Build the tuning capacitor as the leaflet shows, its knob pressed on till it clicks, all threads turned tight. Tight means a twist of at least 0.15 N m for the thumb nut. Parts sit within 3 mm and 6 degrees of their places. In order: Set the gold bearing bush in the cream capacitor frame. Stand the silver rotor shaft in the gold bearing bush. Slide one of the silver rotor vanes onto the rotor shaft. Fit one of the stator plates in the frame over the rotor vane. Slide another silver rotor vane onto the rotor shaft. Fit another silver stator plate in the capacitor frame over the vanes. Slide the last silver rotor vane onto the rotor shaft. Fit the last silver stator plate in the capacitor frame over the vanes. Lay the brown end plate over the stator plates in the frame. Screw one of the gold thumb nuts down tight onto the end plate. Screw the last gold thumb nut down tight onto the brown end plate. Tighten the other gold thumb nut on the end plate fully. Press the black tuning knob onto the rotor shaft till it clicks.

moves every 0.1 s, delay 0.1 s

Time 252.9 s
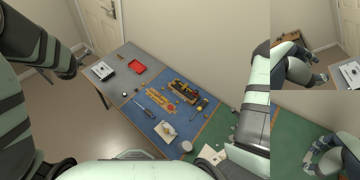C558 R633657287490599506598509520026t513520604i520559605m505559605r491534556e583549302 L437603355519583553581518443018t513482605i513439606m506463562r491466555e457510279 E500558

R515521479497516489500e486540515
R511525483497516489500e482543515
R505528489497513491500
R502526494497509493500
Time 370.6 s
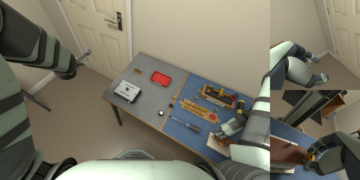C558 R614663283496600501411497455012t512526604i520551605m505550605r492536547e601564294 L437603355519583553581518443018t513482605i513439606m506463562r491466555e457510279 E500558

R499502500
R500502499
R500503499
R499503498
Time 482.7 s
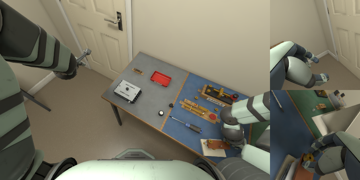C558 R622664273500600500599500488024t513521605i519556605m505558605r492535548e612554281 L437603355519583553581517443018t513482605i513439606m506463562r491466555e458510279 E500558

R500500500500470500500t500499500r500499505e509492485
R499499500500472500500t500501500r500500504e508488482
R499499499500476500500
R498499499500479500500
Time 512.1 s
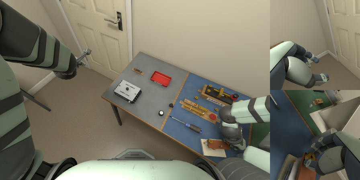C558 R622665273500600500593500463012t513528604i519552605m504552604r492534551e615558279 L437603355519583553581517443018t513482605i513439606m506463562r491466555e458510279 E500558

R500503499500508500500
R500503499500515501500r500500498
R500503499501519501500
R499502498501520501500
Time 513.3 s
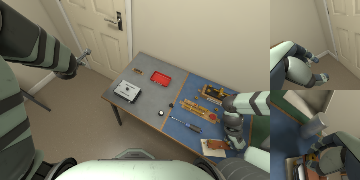C558 R622666274500600500559500420011t510528603i520549604m506554605r492536547e616558278 L437603355519583553581518443018t513482605i513439606m506463562r491466555e457510278 E500558

R497497498501499500500t502506499i500499500m499496499
R498496498501497500500t500499500i499500500m499500500
R498495498500493500500i500500499
R498495499500483500500i500501500m500501500
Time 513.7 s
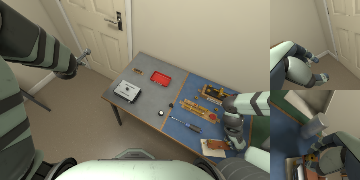C558 R622665273500600500562500421014t510526604i519550604m505555605r492536547e615558278 L437602355519583553581518443018t513482605i513439606m506463562r491466555e457510278 E500558

R498497499500472500500t500500499i500501500e498497503
R498499499500466500500t500498499i500503500m501503499
R499499499500467500500t501493500i500506500m500505499r500499503
R499499499500479500500t502492501i500508501m500504500r500499504
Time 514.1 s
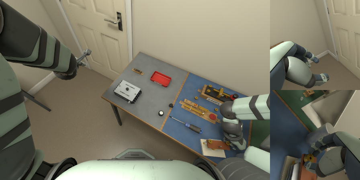C558 R621665273500600500587500451017t510525603i520553604m506557605r492536547e615557279 L437603355519583553581517443018t513482605i513439606m506463562r491466555e457510279 E500558

Rt502495501i500506501m500502501r500499504
R499500499500499499500i500502501m500500501r500499505
Rr500499504
Rr500499503
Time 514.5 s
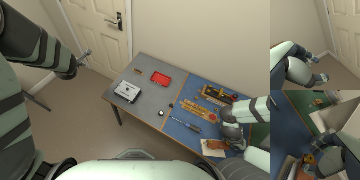C558 R621665273500600500593500463028t512519604i520559605m505560605r492534554e614557280 L437603355519583553581518443018t513482605i513439606m506463562r491466555e457510279 E500558

Rr500500502
Rt501501501
R500499498
hold
hold
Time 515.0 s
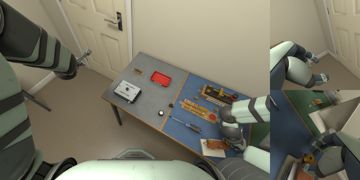C558 R622665273500600500593500463027t512519605i520559605m505559605r492534555e615557279 L437603355519583553581518443018t513482605i513439606m506463562r491466555e457510279 E500558

R500499499
hold
hold
R498501498t500502500i500499500m500499500
R498502497t501509498i500496499m500496499r500500499
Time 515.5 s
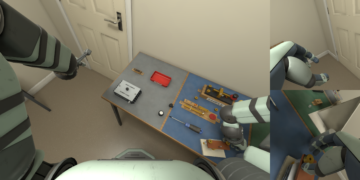C558 R622665273500600500593500463026t513520605i520559605m505559605r492534555e615557279 L437603355519583553581518443018t513482605i513439606m506463562r491466555e457510279 E500558

Rt500502500i500498500m500498500r500499500
R499500499
Rr500500501
Rt500499500
Rt500502500i500498500m500498500
Rt500506500i500495500m500495500
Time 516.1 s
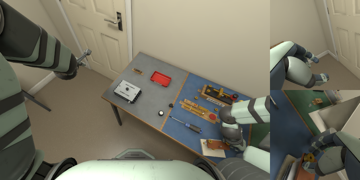C558 R621666273500600500593500463022t513522605i520556605m505557605r492534556e615558279 L437603355519583553581518443018t513482605i513439606m506463562r491466555e457510279 E500558

Ri500495500m500495500
Rt500501500i500494500m500495500
Rt500500499i500494500m500495500
Rt500504499i500498500m500499500
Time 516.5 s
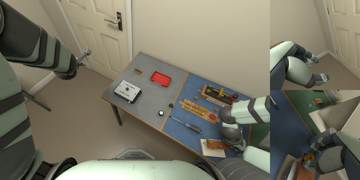C558 R622665273500600500593499463015t513524605i520551606m505552606r492534556e615558279 L437603355519583553581518443018t513482605i513439606m506463562r491466555e457510279 E500558

Rt501515496i499495498m500496498r500500498
Rt502524492i498492496m499493496
Rt504529488i498488495m499489494r500500497
R500502499
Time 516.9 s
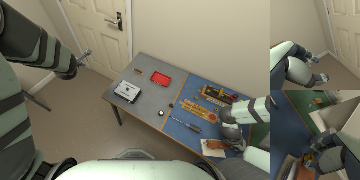C558 R621666273500600500593500463011t512527605i520551605m505551605r492534554e615558280 L437603355519583553581518443018t513482605i513439606m506463562r491466555e457510279 E500558

R500503498t504526489i498487495r500500498
R500503498r500500498
R500503498500501501500t505526489r500500498
R500502499500508501500
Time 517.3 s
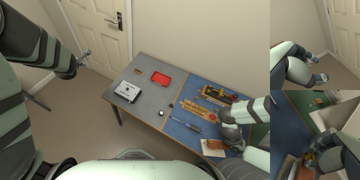C558 R622666273500600500593500463010t511527604i521550605m505550604r492534551e615558280 L438603355519583553581517443018t513482605i513439606m506463562r491466555e458510279 E500558

R500502498500515500500r500500498
R500502498500519500500e502504498
R500502499500520500500
R500502499501520500500t508526489r500501498
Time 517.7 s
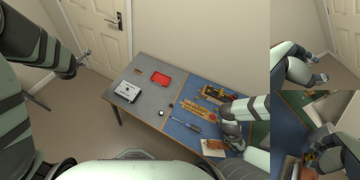C558 R622666273500600500581500442010t508528604i521550605m505551604r492534549e616558279 L438603355519583553581518443018t513482605i513439606m506463562r491466555e458510279 E500558

R500502498501520500500
R500502498500520501500
R500501499500519501500t511525489i496488495r500501499
R501501499500512500500
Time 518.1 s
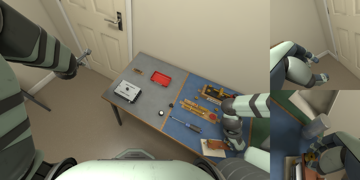C558 R622666273500600500563500422008t507529604i521550605m505550604r492535548e617559277 L438603355519583553581518443018t513482605i513439606m506463562r491466555e458510279 E500558

Rt513525490i496487495
hold
R500501498500501500500t515525489
Rt512520493i498489496m500493497
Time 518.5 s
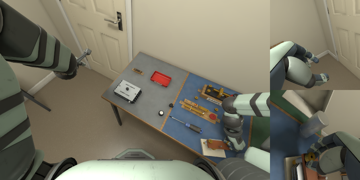C558 R622666273500600500560500420009t507529604i520551605m505550604r492536547e617559277 L437603355519583553581517443018t513482605i513439606m506463562r491466555e458510279 E500558

R500499498t504507498i499496499m500497499
R500496499500499500500t499500500i500500499m500501500
R500495499500497500500t499499500i500501500
R500495499500493500500
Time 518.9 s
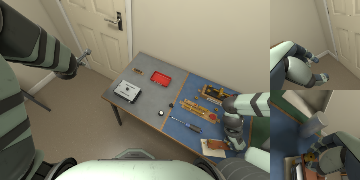C558 R621665272500600500561500421013t506526604i520552605m504551605r492536547e616558277 L437603355519583553581518443018t513482605i513439606m506463562r491466555e457510278 E500558

R499496499500483500500t501500500i500501500m500501500
R498497499500472500500t501498500i500503500m500503500
R498498499500466500500t503493500i500506500m500508500r500499502
R499499499500467499500t504493500i500507500m500508500r500499504e500501501
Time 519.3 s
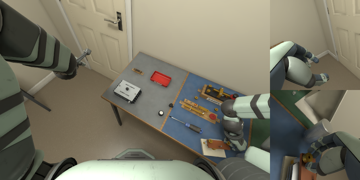C558 R621664272500600500584500446018t507524604i520555605m504555604r492535548e615557278 L437603355519583553581518443018t513482605i513439606m506463562r491466555e457510279 E500558

R499499499500479499500t504495500i500504500m501505501r500498505
Rt503498500r500499505
Rt502500500r500500504
Rr500500503
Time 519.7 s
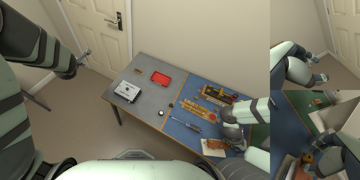C558 R621664273500600500593500463028t511519604i520559605m505560605r492534554e615557278 L437603355519583553581518443018t513482605i513439606m506463562r491466555e457510279 E500558

R499500499t501502500i500498500m500498500
R500502499t501503500i499498500
R501503500t502511498i499494499m500495498r500500499
Rt500501500i500499500m500498500r500500501
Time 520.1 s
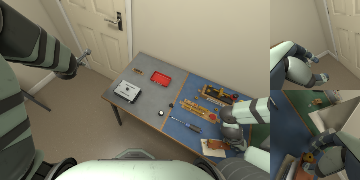C558 R622665273500600500593499463021t513523604i520557605m505557605r492534555e616558278 L437603355519583553581518443018t513482605i513439606m506463562r491466555e457510279 E500558

Rt501507499i500496499m500495499r500500499
Rt500497501i500502500m500501501r500500501
Rt500497501
Ri500500501m500499501
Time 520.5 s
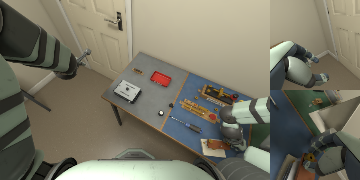C558 R622665273500600500593499463020t513523604i520556605m505556605r492534555e616558278 L437603355519583553581518443018t513482605i513439606m506463562r491466555e457510279 E500558

Rt500499500i500497500m500495500
Ri500496500
Ri500495500m500494500
Ri500496500m500499500
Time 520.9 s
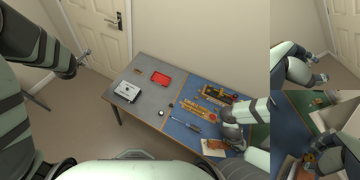C558 R622665273500600500593499463017t513522604i520552605m505552606r492534556e615558278 L437603355519583553581518443018t513482605i513439606m506463562r491466555e457510279 E500558

Ri500495500
Rt500504499i500499499m500497498
Rt501512497i499495498m499493497r500500498
Rt502520493i498491496m499489495
Rt502517495m499490496r500500497
R499500499t502515495
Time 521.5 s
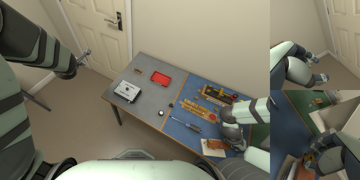C558 R622665273500600500593499463012t512526604i520550605m505550605r492534553e615558278 L437603355519583553581518443018t513482605i513439606m506463562r491466555e457510279 E500558

R499501499r500500498
R499503499r500500498
R499503499t502517494i499491497m500490496r500500498
R499503499501501501500t503520493i498490496m500489495r500500498
R499502499501508501500t503522492i498489496m500488494r500500498
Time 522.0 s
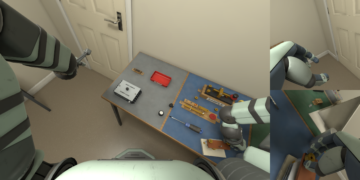C558 R622666273501600500593499463011t512526603i520550605m504549605r492534551e616559278 L437603355519583553581518443018t513482605i513439606m506463562r491466555e458510279 E500558

R499502499500515500500r500500498
R499502499500519500500r500501498
R499502499500520500500
R499502499500520501500
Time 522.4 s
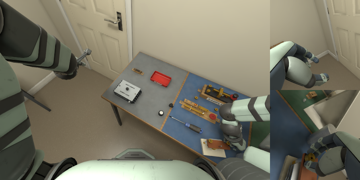C558 R622666273500600500583500445011t510526604i520549605m505549605r492534548e616559278 L437603355519583553581518443018t513482605i513439606m506463562r491466555e458510279 E500558

R499502499500520501500
R498502499501520500500t508522491r500501499
R498502499500519500500
R498502499500512500500
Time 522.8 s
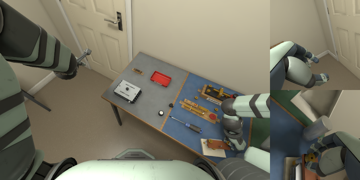C558 R622666273500600500565500424011t508526603i520549604m505550605r492535548e616559278 L437603355519583553581518443018t513482605i513439606m506463562r491466555e457510279 E500558

Rt510522492m499486494
hold
hold
R499500499t506511497i499495498m500493497
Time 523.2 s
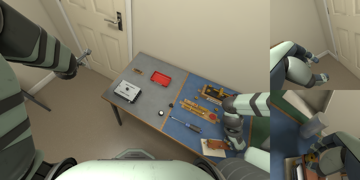C558 R622666273501600500560499420010t508527603i520549604m504550605r492536547e616559278 L437603355519583553581518443018t513482605i513439606m506463562r491466555e457510279 E500558

R500497499t499500500i500499500m501501500
R500492499500501500500t499499500i500499500m501503501
R500488499t499499500i499500500m501502500
R499483499
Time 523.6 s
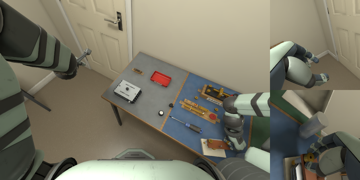C558 R622664273500600500559500420014t507525604i521551605m505551606r492536547e617557276 L437603355519583553581518443018t513482605i513439606m506463562r491466555e457510279 E500558

R499482499t500499499i500501499m500501499e498483497
R498488499t502495500i500506500m500506500r500499504e495486503
R499495499t503493501i500509500m500508500r500498505
R499499499500500500500t504495501i500508501m500507500r500498505
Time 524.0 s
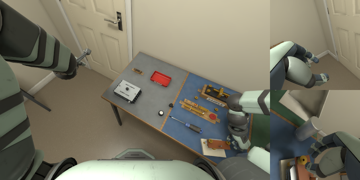C558 R622659273500600500559500419019t509523603i520554605m505555605r492535549e616553276 L437603355519583553581518443018t513482605i513439606m506463562r491466555e457510279 E500558

Rt503497501m500504500r500499504
R500500499500499500500t502500500i500501500m500501500r500500503
R500501499500492500500t501500500
R499502499500484500500r500500502
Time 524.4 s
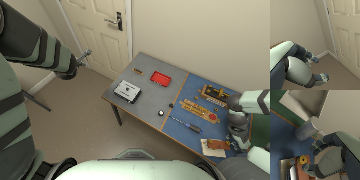C558 R622659273500600500560500420028t512519604i520559605m505560605r492533554e616553275 L437603355519583553581518443018t513482605i513439606m506463562r491466555e457510279 E500558

R499504499500480500500
R500504500500480499500
R500504500500480499500
R499504499500479500500
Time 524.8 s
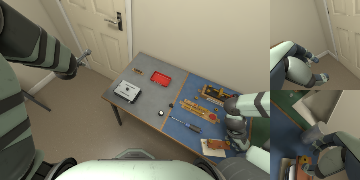C558 R622661273500600500580499440028t512519604i520559605m505560605r492533556e614554278 L437603355519583553581518443018t513482605i513439606m506463562r491466555e457510279 E500558

R499505499500480500500
R500504499501480500500e502504499
R499504499501480500500e503507497
R499504499500481500500
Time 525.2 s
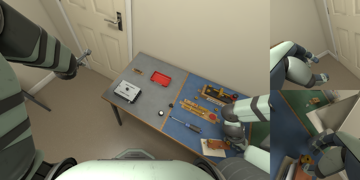C558 R622663273500600500594500466028t512519604i520559605m505560605r492533556e615555278 L437603355519583553581518443018t513482605i513439606m506463562r491466555e457510279 E500558

R499503499500488500500
R499500499
hold
hold
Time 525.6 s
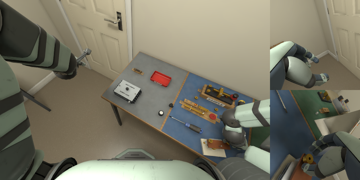C558 R622664273500600500598500480028t512519604i520559605m505560605r492533556e615556278 L437603355519583553581518443018t513482605i513439606m506463562r491466555e457510279 E500558

R498501499m500499500
R498502499i500501500m500500501
R498502499t501506499i500498500m500497499r500500499
Rt500500501i500500501m500499500r500501500
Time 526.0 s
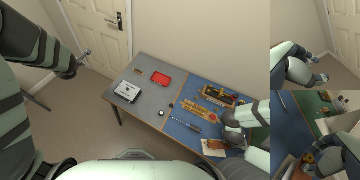C558 R622665273500600500598500479028t512519604i520559605m505559606r492533556e615557279 L437603355519583553581518443018t513482605i513439606m506463562r491466555e457510279 E500558

Rt500500501
Rt501508498i499496499m500495499r500500499
Rt500502500i500497500m500499500r500499500
Rt500504500i500495500m500496500
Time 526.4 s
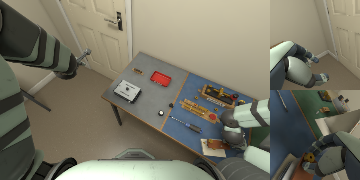C558 R622665273500600500598500479018t513525604i519556605m505555605r492534555e615557279 L437603355519583553581518443018t513482605i513439606m506463562r491466555e457510279 E500558

Rt500497501i501496500m500496501r500500501
Ri500494500
Rt500497500i500494500m500495500
Ri500495500m500500499
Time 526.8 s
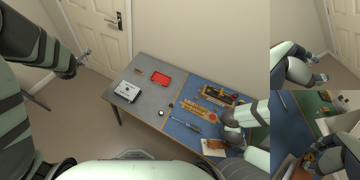C558 R622665273500600500598500479017t513522605i520551606m505552606r492534556e615557279 L437603355519583553581518443018t513482605i513439606m506463562r491466555e457510279 E500558

Rt500507499i499498499m500497499r500500499
Rt501516496i498494497m500493497r500500498
Rt502524492i498490495m499489495r500500497
Rt502520493
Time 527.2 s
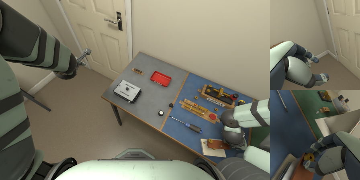C558 R622665273500600500598500479012t513526604i520550605m505551605r492534554e615557279 L437603355519583553581518443018t513482605i513439606m506463562r491466555e457510279 E500558

Rt501514495i499492497m499491496r500500498
R499501499r500500498
R499503499r500500498
R499503499m500493497r500500498
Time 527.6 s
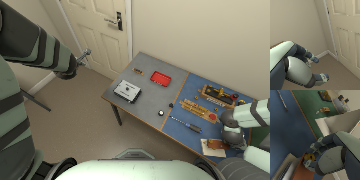C558 R622666273500600500598500479011t513527604i520550605m504550604r492534552e615557279 L437603355519583553581518443018t513482605i513439606m506463562r491466555e457510279 E500558

R499502499500501500500t501516494i498491496m500492496r500500498
R500502499500508500500t501519493i498489496m500491496r500500498
R500502499500515500500t501521492i497488496m500490496r500500498
R500501499500519500500r500501498
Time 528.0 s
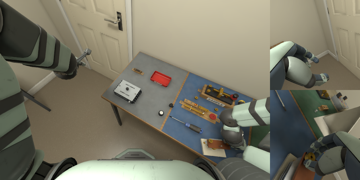C558 R622666273500600500595500470010t512527603i520550605m504550604r492534549e614558280 L437603355519583553581518443018t513482605i513439606m506463562r491466555e458510279 E500558

R499501498500520500500t503521492
R499502498500520500500m501489495
R499502498500520501500
R499501497500520501500t507521492r499501499
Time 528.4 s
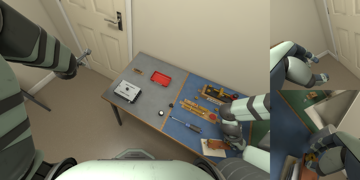C558 R622666273500600500584500445010t509527603i520549605m506551605r492535548e614557280 L437603355519583553581518443018t513482605i513439606m506463562r491466555e457510278 E500558

R499501497500521501500
R499502497500522500500
R498502498500522500500
R499501499501515500500t510521491r500501500
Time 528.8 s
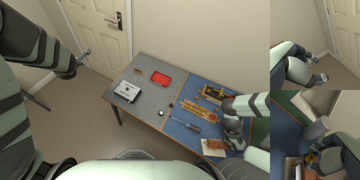C558 R622666273500600500567500426010t507527603i519549605m507550605r491536547e615557279 L437603355519583553581518443018t513482605i513439606m506463562r491466555e457510279 E500558

R499501499501507500500
R499501499500502500500t512521491m498488494
hold
hold
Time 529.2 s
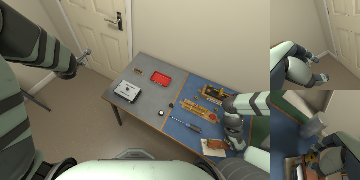C558 R622666273500600500560500420010t508527603i519549605m506550605r491537547e615558279 L437603355519583553581518443018t513482605i513439606m506463562r491466555e457510279 E500558

R499499499t510516495i499492497m498491496
R499495499t503506499i500497499m499497499
R499485499t499500500i499500500m501500500
R500475499t499500500i499500500m501501500e506485486
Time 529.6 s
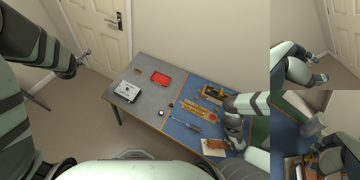C558 R622664273500600500560500420011t508526603i520550605m506550605r491537547e615556277 L437603355519583553581518443018t513482605i513439606m506463562r491466555e457510278 E500558

R499480499t500499500i499501500m501502500e506489487
R499491498t502495500i500506500m500506500r500498503e502496495
R499499498t503491501i501509500m499509500r500499504e499499502
Rt504493501i501508500r500499504
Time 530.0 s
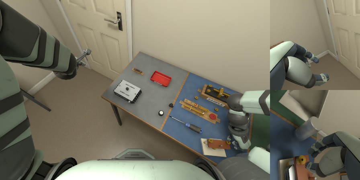C558 R622659273500600500559500420020t509523603i519555605m506556605r491535549e617553274 L437603355519583553581518443018t513482605i513439606m506463562r491466555e457510279 E500558

Rr500499505
hold
Ri500501500r501499503
R499500499500496500500t501501500i500499500m500499500r501500502
